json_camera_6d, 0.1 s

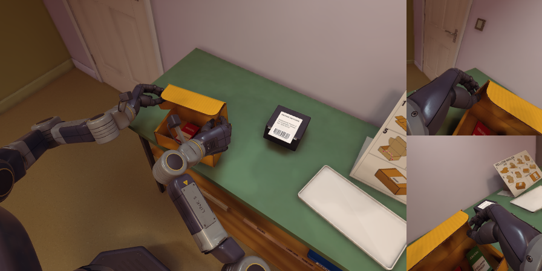R 39 -39 803, 5 -41 91, 98 -14 -12, 6, tips 19 38 125, 24 63 128, 6 53 125, -10 43 56, -22 42 51. L -130 -125 874, 81 -2 59, 34 83 -45, 1, tips 18 -40 124, 25 -58 126, 6 -54 126, -10 -42 56, -22 -42 51. Base. Camera 1598, -3 -60 -80
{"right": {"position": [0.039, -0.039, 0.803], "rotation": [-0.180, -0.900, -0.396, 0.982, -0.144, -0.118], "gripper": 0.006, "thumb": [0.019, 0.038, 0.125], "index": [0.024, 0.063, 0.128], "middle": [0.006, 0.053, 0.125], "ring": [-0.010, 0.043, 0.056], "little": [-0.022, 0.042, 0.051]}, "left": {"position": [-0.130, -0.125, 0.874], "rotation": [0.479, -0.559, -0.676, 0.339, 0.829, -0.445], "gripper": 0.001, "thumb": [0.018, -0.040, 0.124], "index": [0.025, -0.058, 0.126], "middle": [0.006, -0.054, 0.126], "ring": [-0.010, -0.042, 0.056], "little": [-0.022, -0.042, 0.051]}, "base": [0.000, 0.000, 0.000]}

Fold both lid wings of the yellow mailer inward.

{"right": {"position": [0.031, -0.019, 0.823], "rotation": [-0.226, -0.863, -0.452, 0.974, -0.190, -0.126], "gripper": 0.000, "thumb": [0.013, 0.049, 0.121], "index": [0.022, 0.047, 0.123], "middle": [0.006, 0.048, 0.122], "ring": [-0.010, 0.043, 0.056], "little": [-0.021, 0.041, 0.052]}, "left": {"position": [-0.129, -0.101, 0.891], "rotation": [0.435, -0.524, -0.732, 0.316, 0.850, -0.422], "gripper": 0.000, "thumb": [0.016, -0.049, 0.121], "index": [0.023, -0.050, 0.123], "middle": [0.006, -0.046, 0.122], "ring": [-0.011, -0.043, 0.055], "little": [-0.021, -0.042, 0.051]}, "base": [0.000, 0.000, 0.000]}
